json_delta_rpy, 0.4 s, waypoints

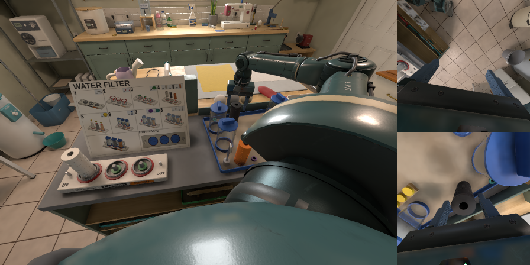R 375 -597 982, 0 0 -100, 82 57 0, 66. L 330 419 1206, 0 0 -100, 0 100 0, 110. Base. Head -45 46. Camera 86 -57 1404, 49 -49 -72, -71 -71 0

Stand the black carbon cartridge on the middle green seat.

{"right": {"position": {"x": -0.3, "y": 0.0, "z": 0.6}, "grip": 0.53}, "left": {"position": {"x": 0.1, "y": -0.1, "z": -0.2}}, "head": {"pan": 0.1, "tilt": 0.0}}
